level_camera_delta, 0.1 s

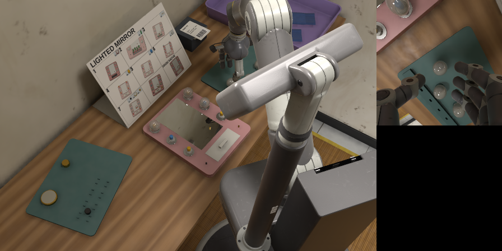R 172 1160 1101, 0 100 0, -24 0 97, 51, tips 0 -38 176, 30 36 178, 0 36 178, -30 37 178. Base. Camera 1270, 0 81 58, 100 0 0

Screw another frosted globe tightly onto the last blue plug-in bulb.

R501528501500500500501t500499500i500500500m500500500r500500500
